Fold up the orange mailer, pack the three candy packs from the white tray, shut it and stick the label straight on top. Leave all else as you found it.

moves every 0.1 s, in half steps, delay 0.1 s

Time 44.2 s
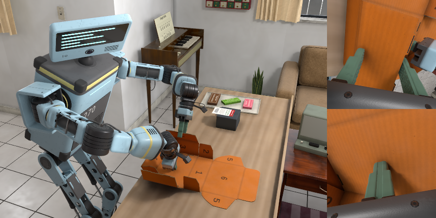C529 R507734543514591540470543415000e440654481 L516710563483587454470451418055e508670661

L499500496502500500500
L512496526
L522488554502500500500
L532480579504500499500
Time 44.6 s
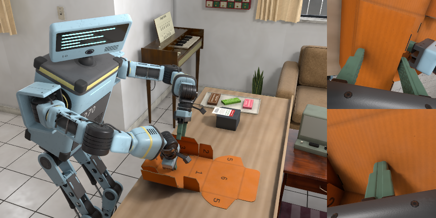C529 R507734543514590540470543415000e440654481 L516709565484589456469454417055e507668664

L538472588508500498505
L545462572515504495500
R499512504500498500510 L548456542521510491511
R499500506502494500506 L541468509518528490500
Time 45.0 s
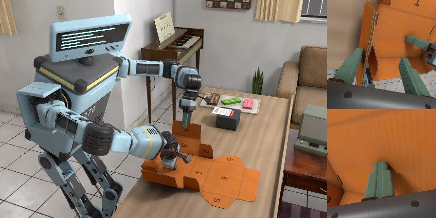C529 R507734543514590540470543415001e440654481 L526700582487593466465464414067e507662671

R500486510499488496514 L532486487512546489508e512472444
R505482521497472486500 L525498476508556490500e511480438
R511478539497456476516 L523502476506560490508e506486437
R510482547498450474500 L521508477505564493500e503494438
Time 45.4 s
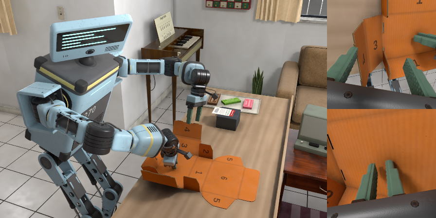C529 R508731547515590541487543411023e441654482 L532698579483596478435472429082e509658658

R514482546498448472514 L521506477502566491507e502490436
R513492538497448470500 L521510477504566491500e498490437
R512494534497448468513 L523506476504566491508e495488433
R508502529497450468500 L521512477504564491500e492490438
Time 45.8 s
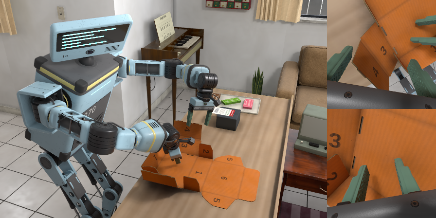C529 R511728556517587546532539414050e444657485 L537700574481598490407478469097e509656643

R510504525497450468513 L521514477502564491507
R510504525497450466500 L523520476503564493500
R507506523497452466513 L523534474505560493503
R507508521497452466500 L521560473503546493500
